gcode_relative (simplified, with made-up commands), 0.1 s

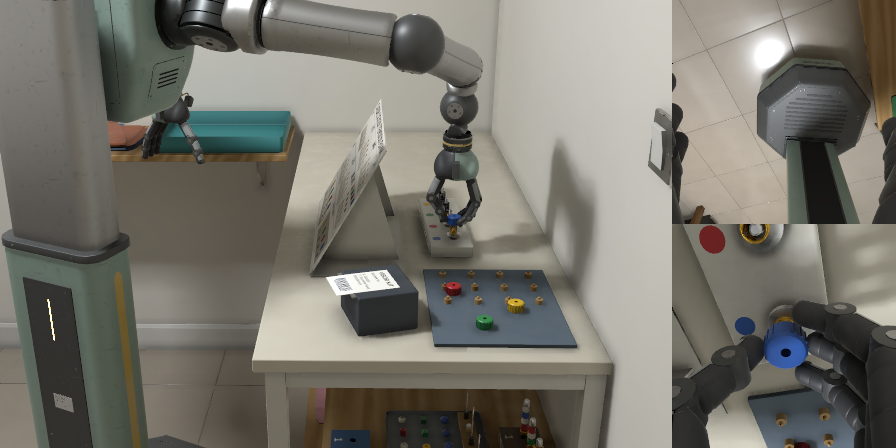R 418 -571 81, 0 0 -100, 29 -96 0, 25, tips 0 -21 145, 23 14 145, 0 22 147, -23 14 145. L 453 171 112, 0 0 -100, 0 -100 0, 126, tips 0 76 145, 23 -74 147, 0 -74 147, -23 -74 147. Base. Camera -1171 -1075 721, 83 41 -37, 44 -90 -1

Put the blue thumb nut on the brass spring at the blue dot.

T1 G91 G1 X0.3 Y-0.3 Z0.4 A0.1 B0.0 C4.8 S26.6
T1 M100 (index) 0.0 1.1 0.0
T1 M100 (ring) 0.0 1.1 0.0
